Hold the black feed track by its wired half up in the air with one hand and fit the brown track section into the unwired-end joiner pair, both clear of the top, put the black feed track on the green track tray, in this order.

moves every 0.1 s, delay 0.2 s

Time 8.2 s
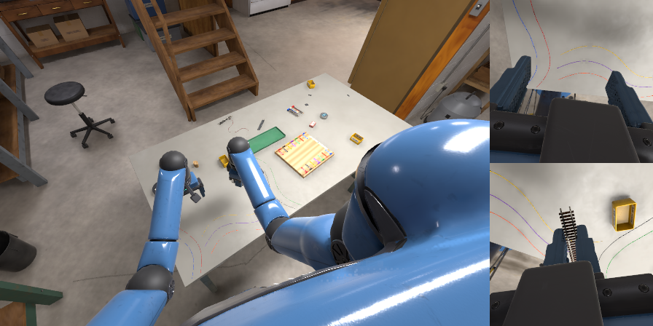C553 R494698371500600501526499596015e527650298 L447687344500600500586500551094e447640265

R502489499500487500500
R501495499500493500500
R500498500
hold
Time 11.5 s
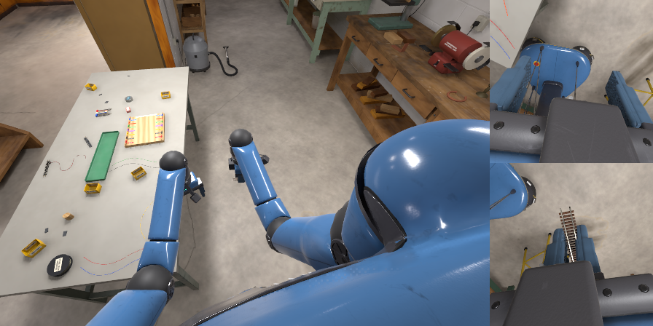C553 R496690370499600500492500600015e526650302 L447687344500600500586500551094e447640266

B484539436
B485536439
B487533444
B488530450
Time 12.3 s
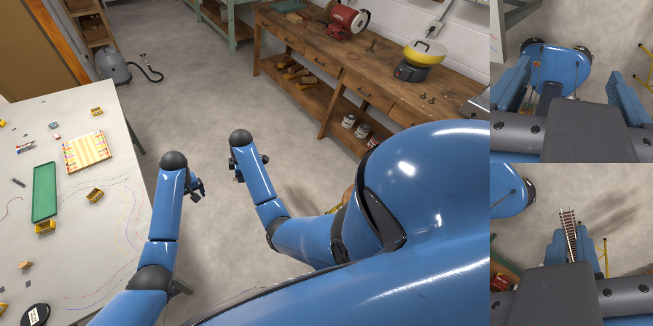C553 R496690370500600500492500600015e527650300 L448687344500600500586500551094e447640266

B495511480
B497508487
B498504494
hold
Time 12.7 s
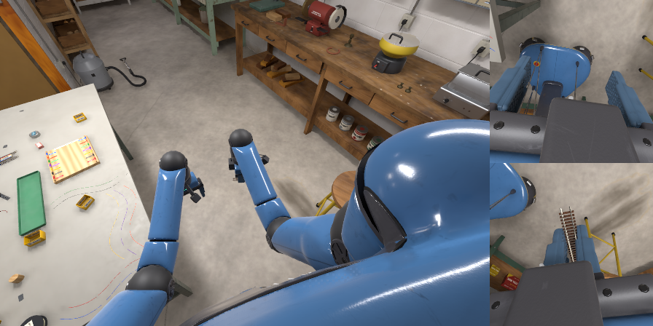C553 R496690370500600500492500600015e527650300 L447687345500600500586500551094e447640266

hold
hold
hold
hold
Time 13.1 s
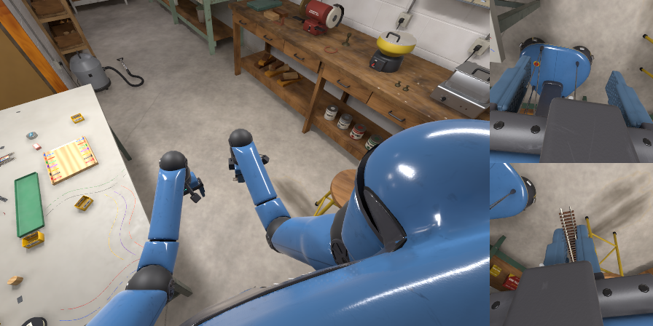C553 R496690370500600500492500600015e527650299 L448687344500600500586500551094e447640265

hold
B500501500
B500504500
B499507499
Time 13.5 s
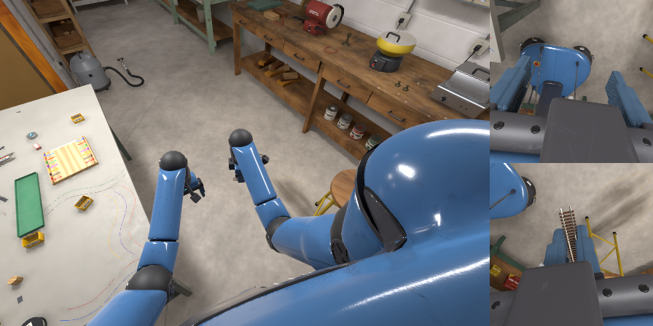C553 R496690370500600500492500600015e527650299 L447687344500600500586500551094e447640265

B499511499
B499515499
B499518499
B498521499
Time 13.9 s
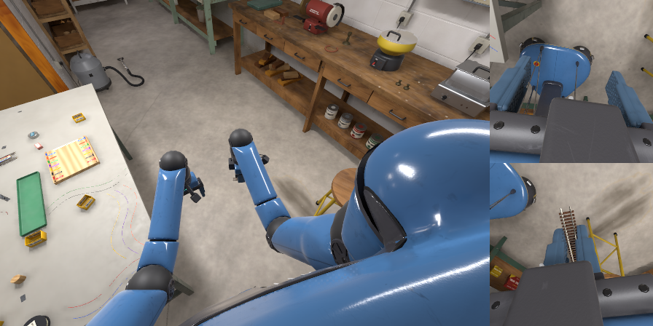C553 R496690370499600500492500600015e526650298 L447687344500600500586500551094e446640265

B498524499
B498527498
B498531498
B497534498
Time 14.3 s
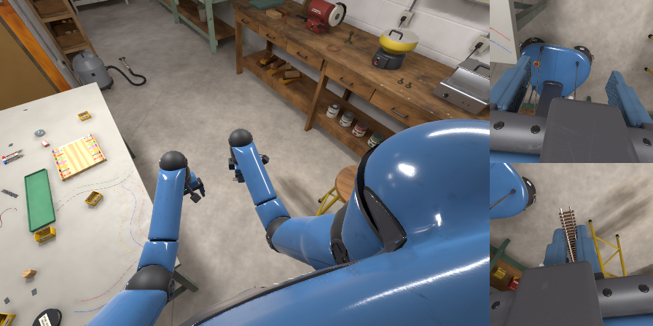C553 R496690370500600500492500600015e528650299 L447687344500600500586500551094e448640266

B497537498
B497539498
B497542498
B497545497
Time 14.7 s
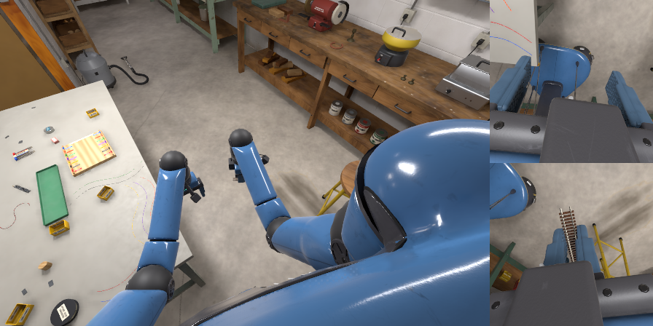C553 R496690370500600500492500600015e528650300 L447687344500600500586500551094e449640266

B496548497
B496550497
B496551497
B496554497
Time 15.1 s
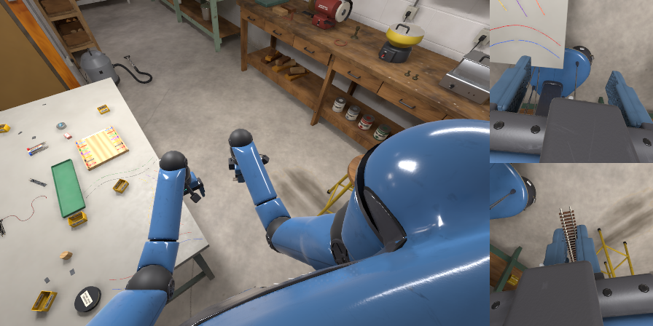C553 R496690370500600500492500600015e529650300 L447687344500600500586500551094e449640266

B496556497
B496558497
B495559497
B495561496
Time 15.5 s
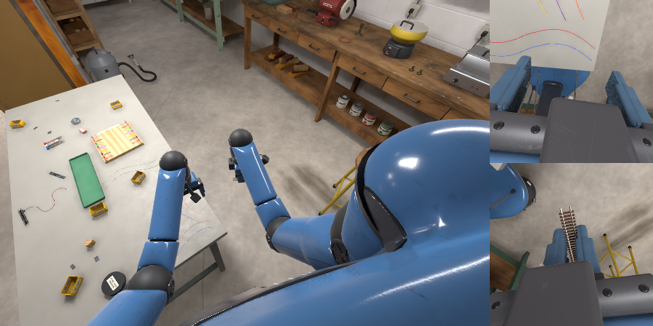C553 R496690370500600500492500600015e529650300 L447687344500600500586500551094e449640267

B496562496
B495563496
B495564497
B495564497
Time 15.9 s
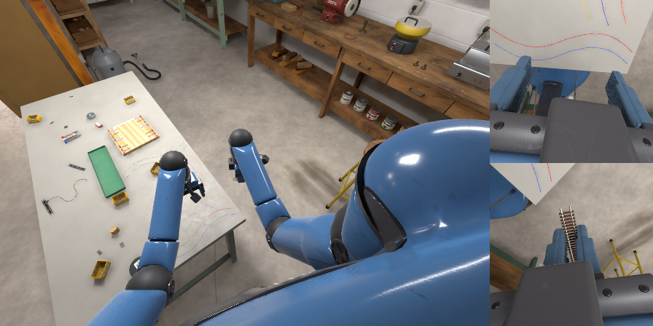C553 R496690370500600500492500600015e529650301 L447687344500600500586500551094e450640267

B495565496
B495566496
B495566496
B495565496
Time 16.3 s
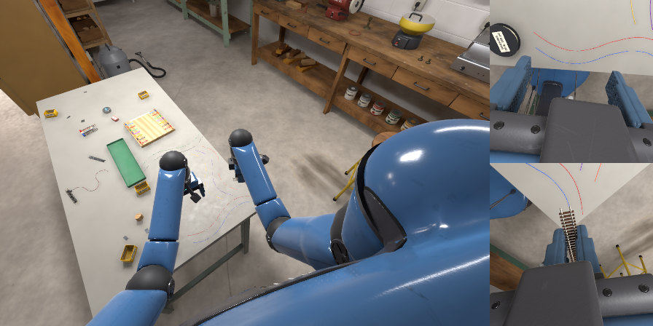C553 R496690370500600500492500600015e530650301 L447687344500600500586500551094e450640267

B495565496
B495565496
B495564496
B496563497
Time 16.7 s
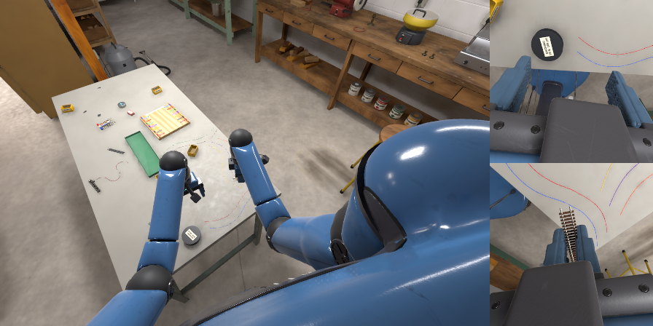C553 R496690370500600500492500600015e530650301 L447687344500600500586500551094e450640267

B496563497
B495562496
B495560496
B495558497
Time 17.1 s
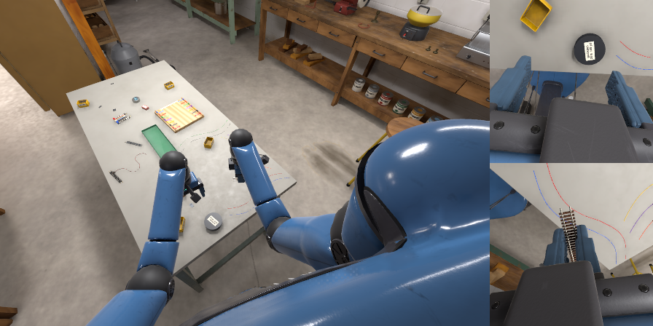C553 R496690370500600500492500600015e530650301 L448687344500600500586500551094e450640267

B496557497
B496556497
B496553497
B496551497
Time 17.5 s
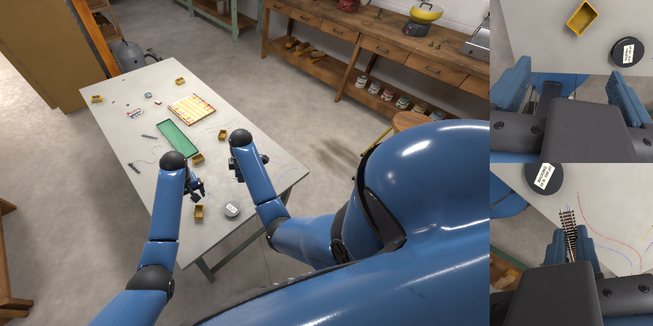C553 R496690370500600500492500600015e529650301 L447687344500600500586500551094e450640267

B496549497
B496547497
B497544497
B497541498
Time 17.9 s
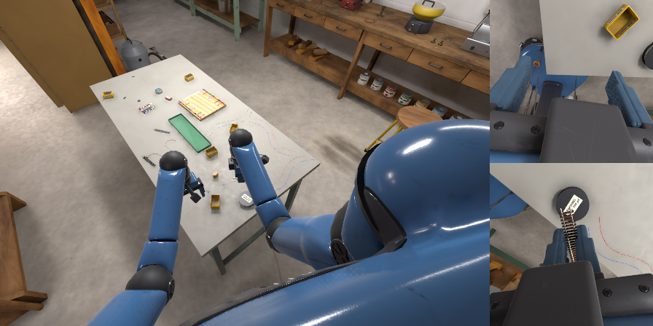C553 R496690370500600500492500600015e529650300 L448687344500600500586500551094e450640267

B497538498
B497536498
B498533498
B498529498
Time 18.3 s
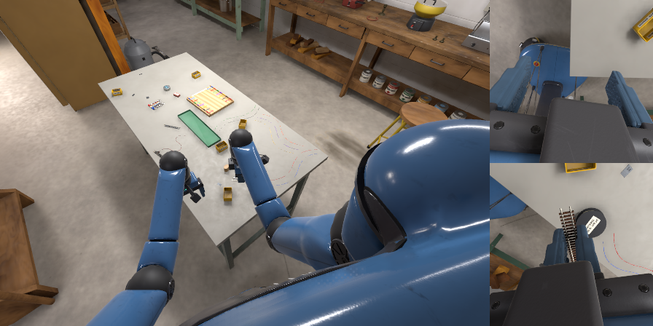C553 R496690370500600500492500600015e529650300 L448687344500600500586500551094e449640266

B498526498
B498523499
B498520499
B499517499
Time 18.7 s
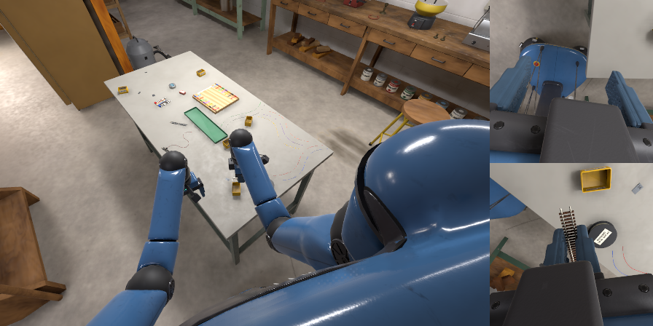C553 R496690370500600500492500600015e528650300 L448687344500600500586500551094e449640266

B499513499
B499509500
B499506500
hold
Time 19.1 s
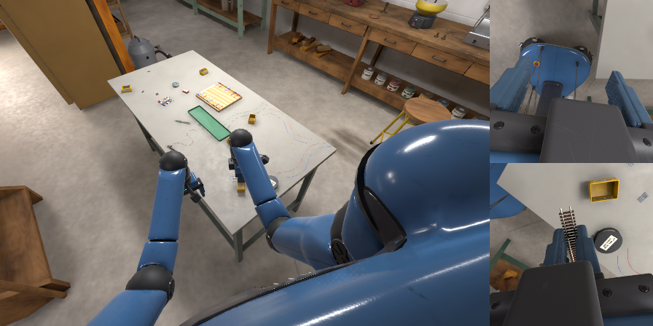C553 R496690370500600500492500600015e528650299 L448687344500600500586500551094e448640266

hold
hold
hold
hold
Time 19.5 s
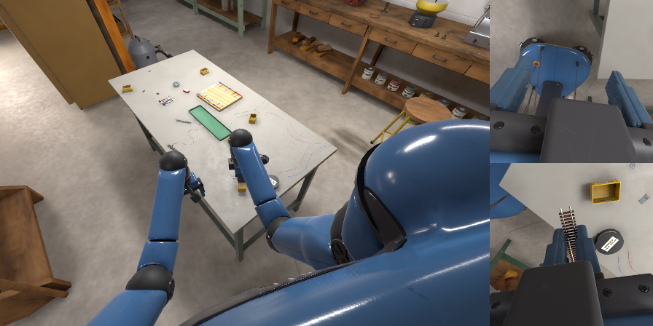C553 R496690370500600500492500600015e527650299 L447687344500600500586500551094e447640265

hold
hold
B501502498
B503505495
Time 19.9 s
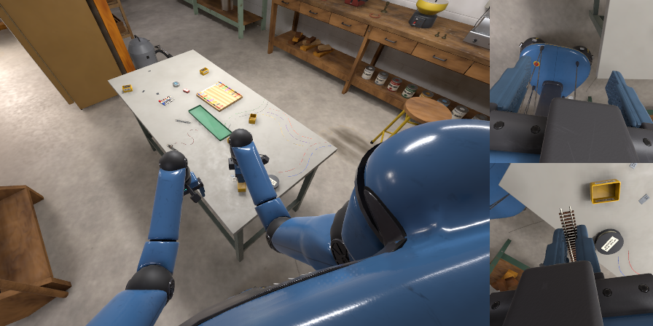C553 R496690370500600500492500600015e527650299 L448687344500600500586500551094e447640265

B506508493
B508510491
B509513488
B511516485
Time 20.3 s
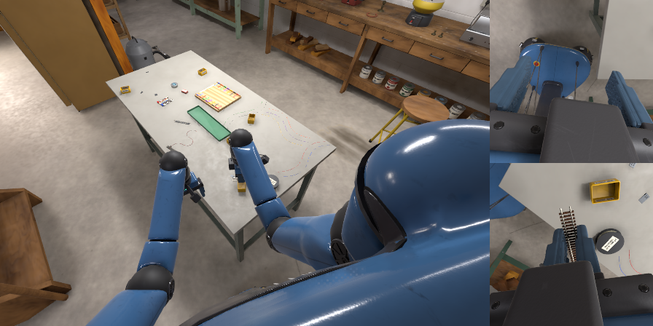C553 R495690370499600500492500600015e526650299 L447687344500600500586500551094e447640265

B513518483
B515521481
B517523478
B518525475
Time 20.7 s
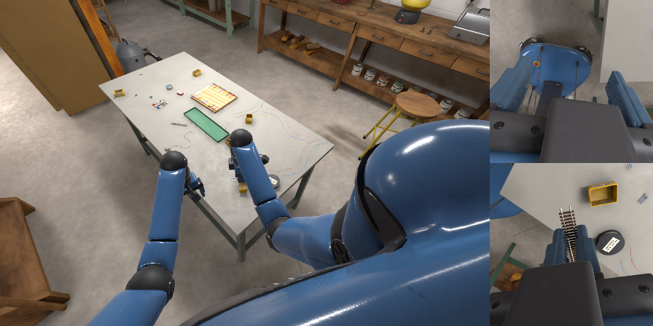C553 R496690370500600500492500600015e528650299 L447687344500600500586500551094e448640265

B520528473
B522531472
B524532470
B525534467
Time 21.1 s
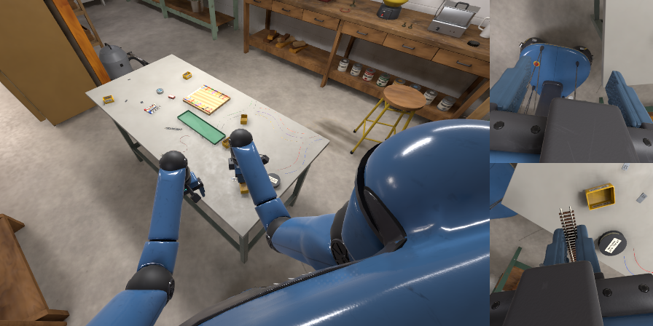C553 R496690370499600500492500600015e528650299 L447687344500600500586500551094e448640264

B527537465
B528539464
B530540462
B531541460
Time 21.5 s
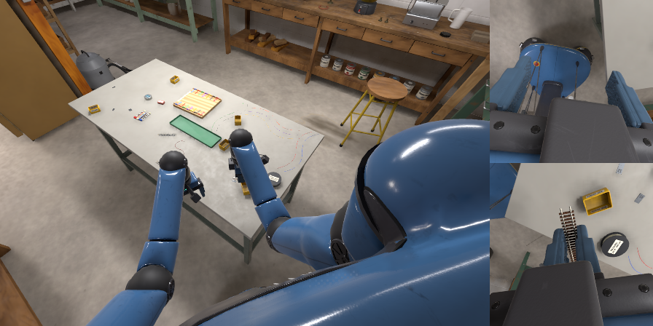C553 R496690370500600500492500600015e528650299 L447687344500600500586500551094e449640264

B532543459
B533544458
B534546456
B535547455
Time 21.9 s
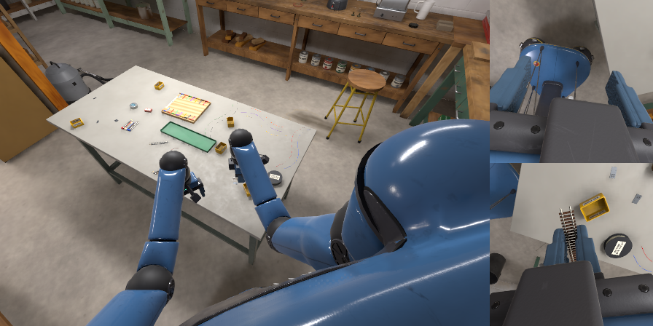C553 R496690370500600500492500600015e529650299 L447687344500600500586500551094e449640264

B536548454
B537548454
B538550453
B538550452
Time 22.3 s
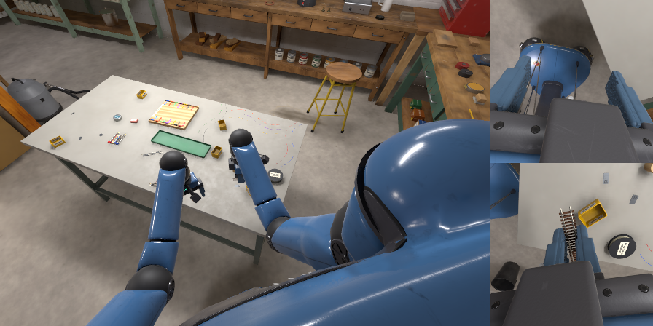C553 R496690370500600500492500600015e529650299 L447687344500600500586500551094e450640264

B538550451
B538550451
B538551451
B539552451
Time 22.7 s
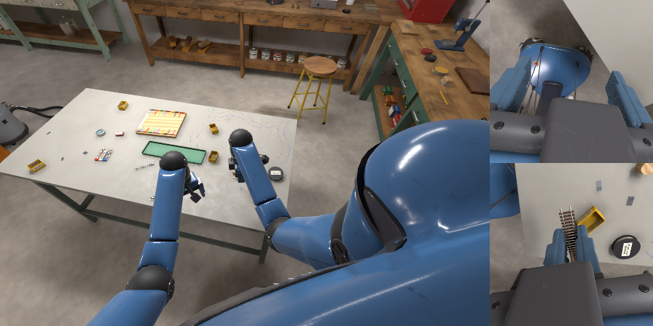C553 R496690370500600500492500600015e529650299 L448687344500600500586500551094e450640264

B539551451
B539551451
B538550452
B537550452
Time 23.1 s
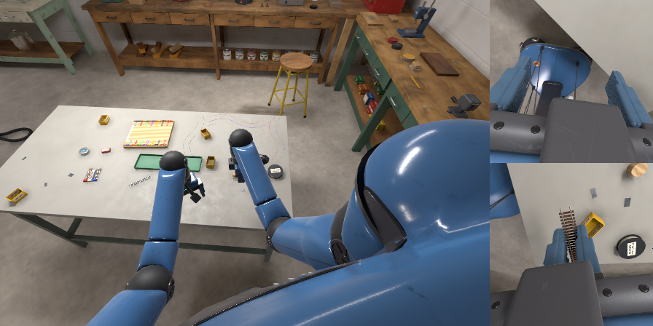C553 R496690370500600500492500600015e529650299 L448687345500600500586500551094e450640264

B537549453
B537549454
B536548454
B534546455
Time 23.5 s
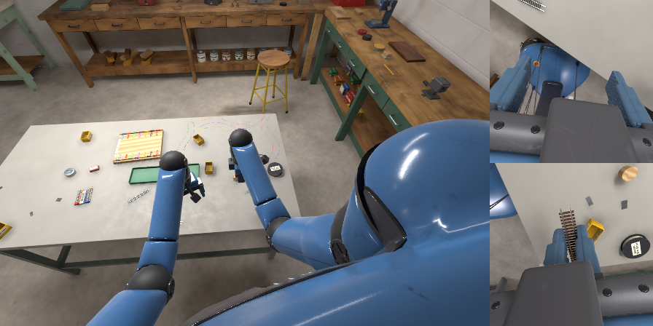C553 R496690370500600500492500600015e529650299 L447687344500600500586500551094e450640264

B534545457
B533544458
B532543459
B530541461
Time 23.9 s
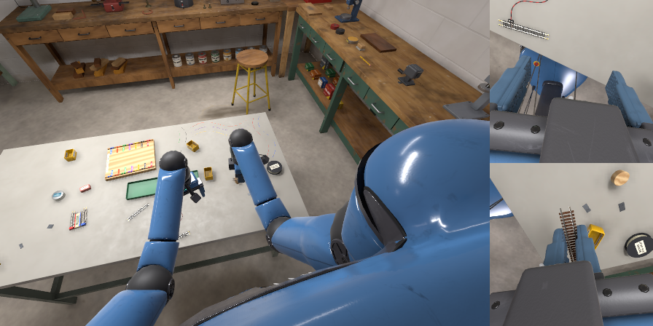C553 R496690370500600500492500600015e529650299 L448687344500600500586500551094e450640264

B529539462
B528538464
B527536466
B525534468
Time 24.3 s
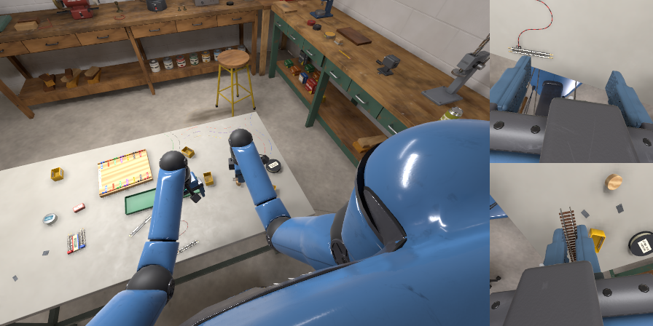C553 R496690370500600500492500600015e529650299 L448687344500600500586500551094e450640264

B523532470
B521530472
B520527474
B518525476
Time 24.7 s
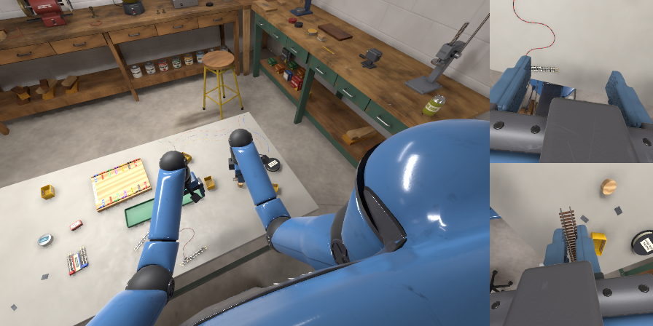C553 R496690370500600500492500600015e528650299 L448687344500600500586500551094e449640264

B516523479
B514520481
B513517483
B511515486
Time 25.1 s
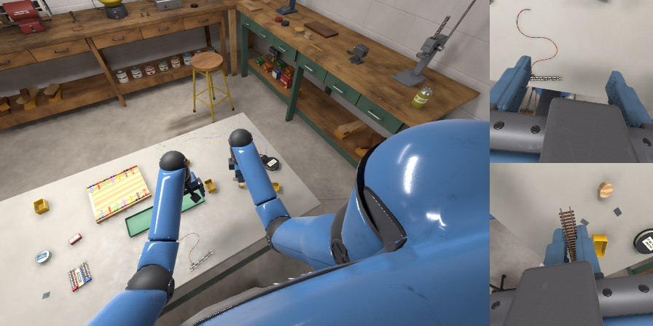C553 R496690370500600500492500600015e528650299 L448687344500600500586500551094e448640265

B509513489
B506510491
B504507493
B503504496
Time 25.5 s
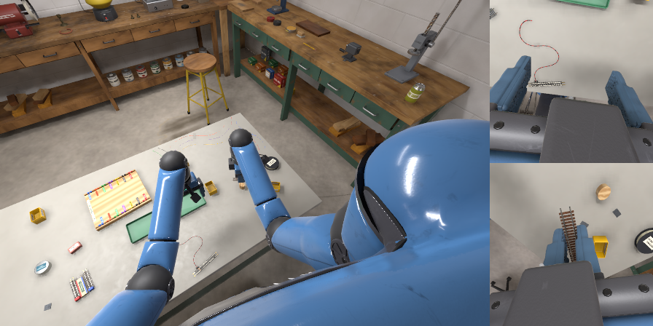C553 R496690370500600500492500600015e528650298 L448687344500600500586500551094e448640265

hold
hold
L501500499500501500500
R500499499500498500500 L501501494500505500500
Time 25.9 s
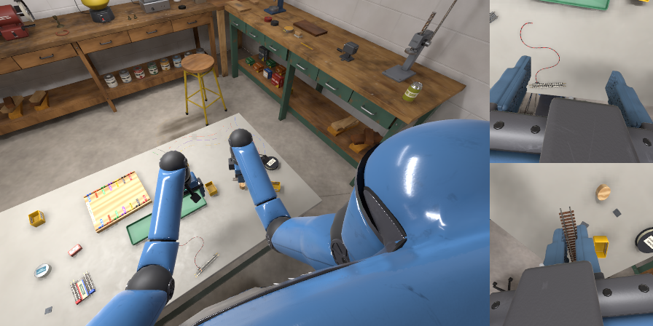C553 R496690370500600500492500600015e527650299 L448687344500600500586500551094e447640265

R499499497500496500500 L502502486500510500495
R498499495500493500500 L504503476500518500500
R497499494500491500500 L506505466500525500490
R497498493500490500500 L508507461500529500500
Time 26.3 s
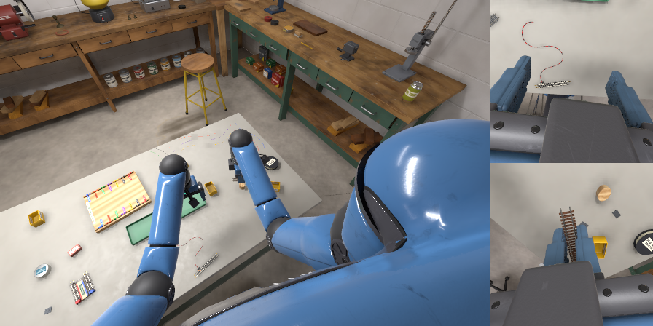C553 R496690369500600500488500599015e527650298 L448688340500600500592500540094e447642262

R498498492500489500500 L508507459500530500496
R498499492500488500500 L508507459500531500500
R497499493500488500500 L508507459499531500495
R497498494500489500500 L508508459499531500500
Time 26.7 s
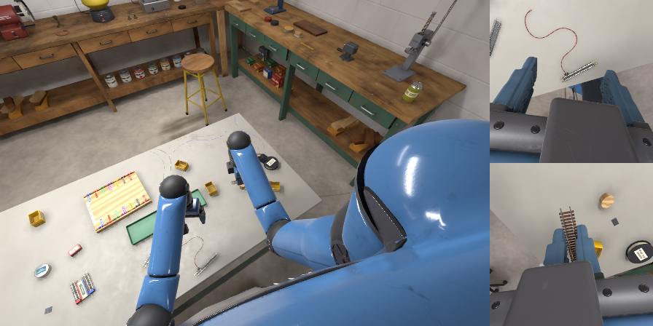C553 R494689367500600500472500596015e527651297 L451691323500600501600500497080e448650247

R497499494500489500500 L507508459500531500497
R497499493500489500500 L507507461500530500500
R498499493500490500500 L507506464499527500500
R499499495500493500500 L506504473499521500500
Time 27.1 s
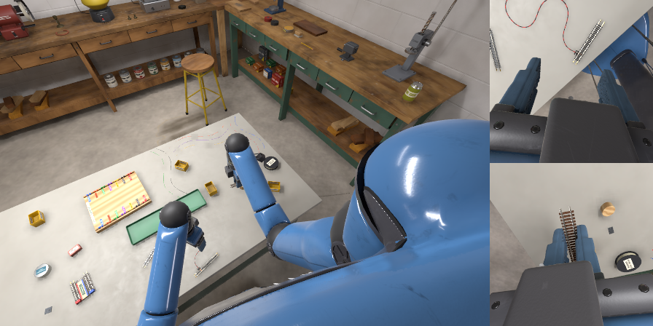C553 R493689364500600500455500589015e527651295 L455694305500600501587500451072e448655229

R499499497500495500500 L503503483500513500500
R499500499 L501502492500506500500
L501501498499502500497
L500500500499500500497
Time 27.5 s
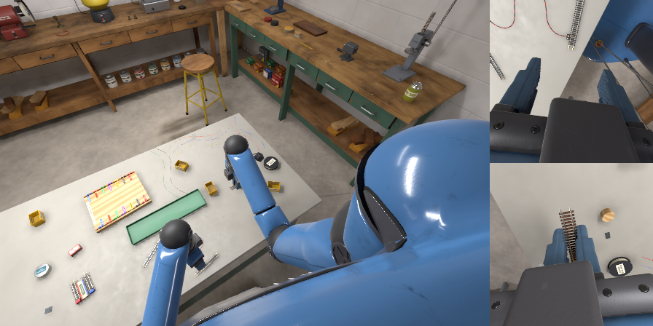C553 R492688362500600500447500585015e527652294 L457696295500600500571500430072e447656218

L500500500500500500497
hold
hold
L500499500
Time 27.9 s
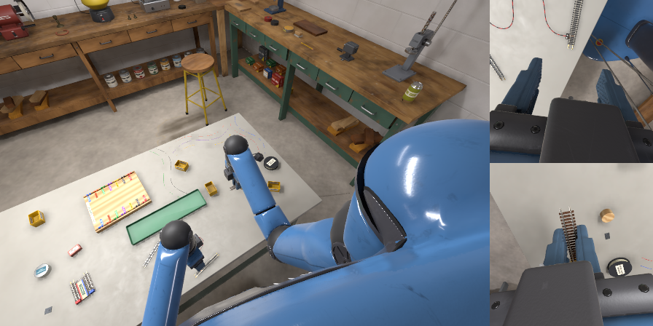C553 R492689362500600500446500584015e527652293 L457696294500600500570500428069e447656217

hold
hold
hold
R500501500 L500502500
R500507500e500508500 L500507500e500508500
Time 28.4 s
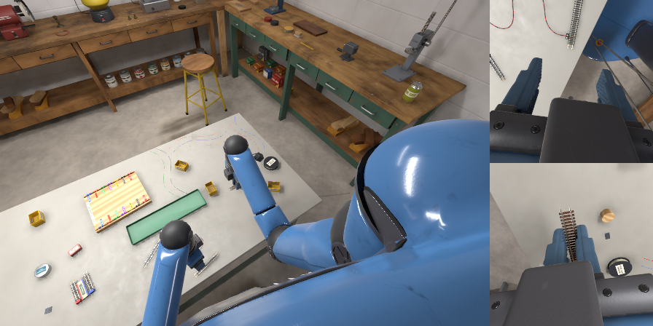C553 R492688362500600500446500584015e527652293 L457696294500600500570500428069e447656217

R500515499e500516500 L500515499e500516500
R500521500e500521499 L500521500e500520500
R500526500e501521499 L500526500e500520499
R500524500e501521499 L500524500e500520499
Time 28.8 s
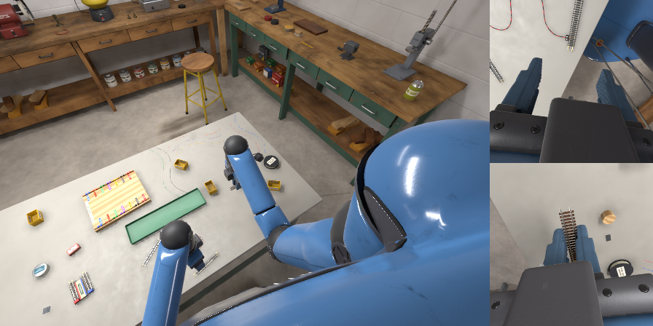C553 R492689362500600500446500584015e527652293 L457696294500600500570500428069e447656217

R500520500e500520500 L500521500e500520500
R500518500e500520500 L500518500e500520501
R500520500e500520500 L500519500e500520500
R500520500e500520500 L500519500e500520500
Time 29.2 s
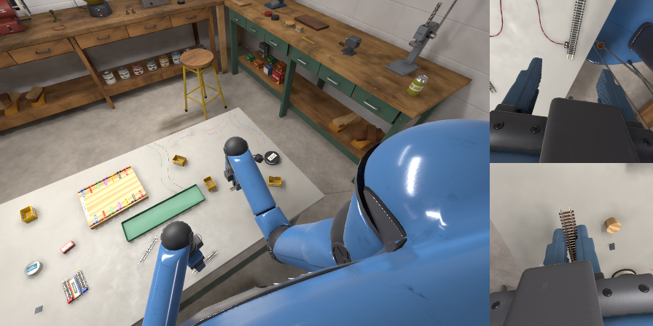C553 R492690362500600500446500584015e528652293 L457698294500600500570500428069e447656217

R500518500e500520500 L500519500e500520500
R500514500e500520501 L500515500e500520501
R500507500e499514502 L500507500e500514501
hold
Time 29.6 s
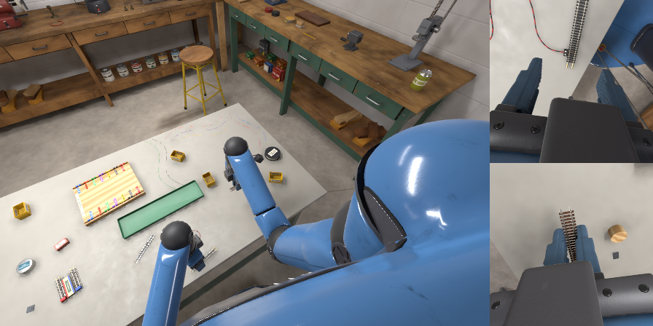C553 R492690362500600500446500584015e527652293 L457698294500600500570500428069e447656217

hold
hold
hold
L501503500500500500497
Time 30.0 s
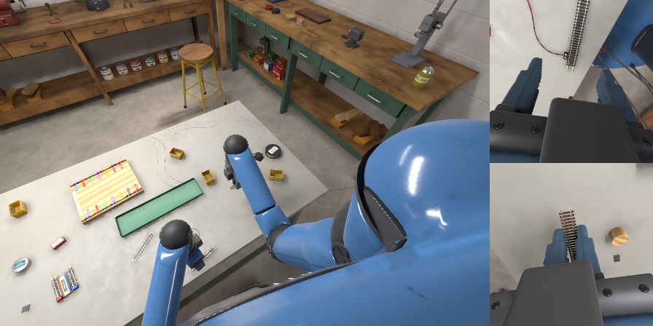C553 R492688362500600500446500584015e527652293 L457696294500600500570500428069e447656217

L502507501500500500488
L503511501
L503515502500499500478
L504517502
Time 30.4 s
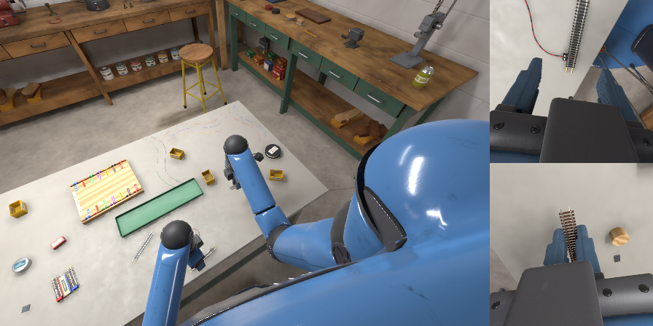C553 R492688362500600500446500584015e527652293 L457697295500600500570500428069e447656217

L504517502500500500492
L504516502
L504515502
L502512501
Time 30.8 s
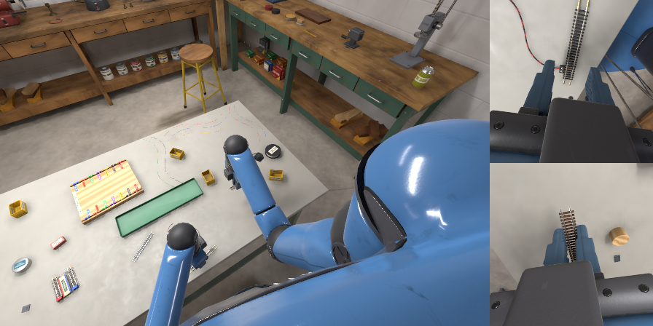C553 R492688362500600500446500584015e527652293 L459704295500600500570500429039e447656217

L501510501
L500508500
L500507500
L500505500500499500500
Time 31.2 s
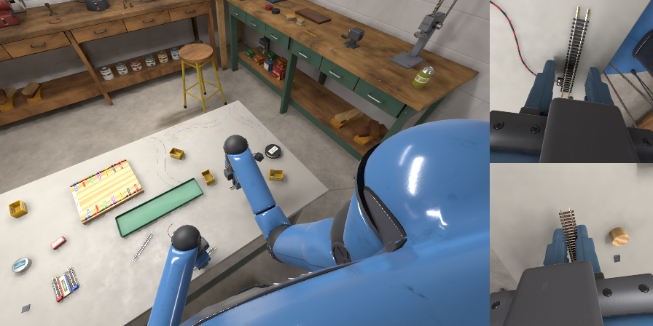C553 R492688362500600500446500584015e527652293 L460710296500600500570500429039e447656217

L500503500
hold
hold
L500501500500500500479
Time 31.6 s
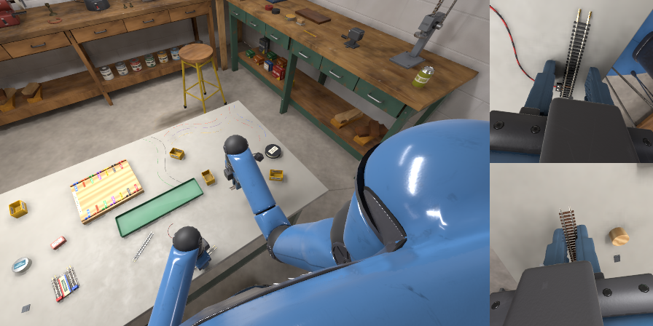C553 R492688362500600500446500584015e527652293 L460712296500600500571500429039e447656217

hold
hold
hold
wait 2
L501501499500500500491
